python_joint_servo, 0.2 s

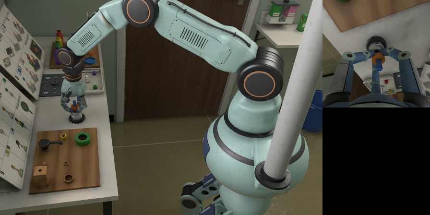R joints 8 60 71 1 42 14, 596 -88 55, 2 -1 -100, 92 -38 2, 16, tips 0 -13 143, 17 8 144, -15 6 144. Torso joints 292. Base. Camera 142 754 835, 10 -77 -63, -97 -21 10
arm.servo_j([0.137, 1.044, 1.235, 0.015, 0.730, 0.249])
arm.gripper.move(0.016)
arm.move_thumb(0.000, -0.013, 0.143)
arm.move_index(0.017, 0.008, 0.144)
arm.move_middle(-0.015, 0.006, 0.144)
torso.move(0.292)
base.move(0.000, 0.000, 0.000)

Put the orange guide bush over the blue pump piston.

arm.servo_j([0.136, 1.082, 1.206, 0.016, 0.731, 0.248])
arm.gripper.move(0.033)
arm.move_thumb(0.000, 0.017, 0.120)
arm.move_index(-0.024, -0.014, 0.106)
arm.move_middle(0.025, -0.015, 0.105)
torso.move(0.291)
